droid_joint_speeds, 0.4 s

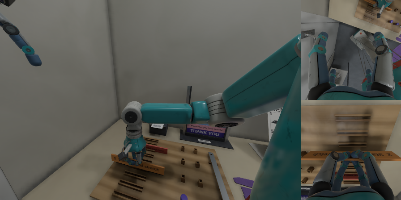R joints 29 38 -42 94 48 -90 60, 417 -266 87, -1 1 -100, 95 -30 -2, 6, tips 0 -10 122, 10 0 122, 0 9 123, -9 0 123. L joints 100 27 -66 85 -78 99 -9, 419 7 465, 0 0 -100, 0 -100 0, 126, tips 0 73 123, 73 0 123, 0 -73 123, -73 0 123. Torso joints 593. Base. Head -46 17. Camera 141 -67 452, 66 -69 -30, -72 -70 0

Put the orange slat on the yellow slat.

[-0.20, 0.58, 0.40, 0.47, 0.40, -0.15, -0.16, 1.00, 0.000, 0.000, 0.000, 0.000, 0.000, 0.000, 0.000, 0.000, 0.000, 0.000, 0.000, 0.000, 0.00, 0.00, 0.00, 0.00, 0.00, 0.00, 0.00, 0.00, 0.000, 0.000, 0.000, 0.000, 0.000, 0.000, 0.000, 0.000, 0.000, 0.000, 0.000, 0.000, 0.000, 0.000, 0.000, 0.000, 0.00, 0.00]
